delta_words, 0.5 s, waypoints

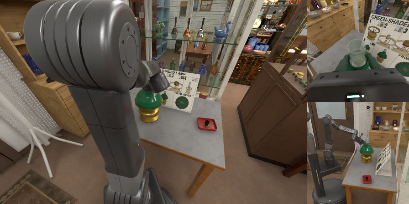R -33 379 632, -27 55 79, 95 0 32, 58. Camera 644, 0 62 78, 100 0 0

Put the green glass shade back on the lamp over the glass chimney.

R right 0 tipaway 0 open 42
